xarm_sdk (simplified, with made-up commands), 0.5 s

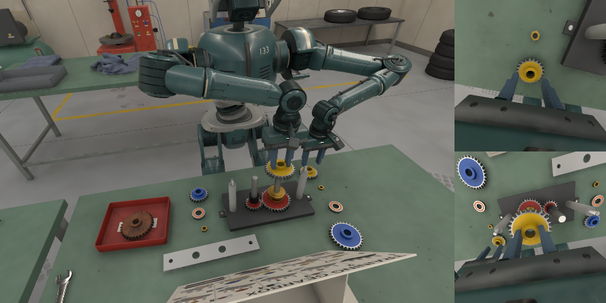R 407 27 989, 0 0 -100, 0 -100 0, 34. L 298 207 863, 0 -2 -100, 0 -100 2, 47. Base. Camera 873 -216 1443, -77 14 -62, 21 98 -3
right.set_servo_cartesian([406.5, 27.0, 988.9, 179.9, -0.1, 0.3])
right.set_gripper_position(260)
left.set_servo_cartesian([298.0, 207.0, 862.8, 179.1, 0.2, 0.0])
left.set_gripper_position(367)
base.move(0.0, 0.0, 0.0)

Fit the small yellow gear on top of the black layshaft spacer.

right.set_servo_cartesian([406.0, 26.8, 970.2, 179.8, -0.1, 0.3])
right.set_gripper_position(1)
left.set_servo_cartesian([297.3, 207.2, 829.6, 179.1, 0.2, 0.0])
left.set_gripper_position(58)
base.move(-0.1, -0.2, 0.0)
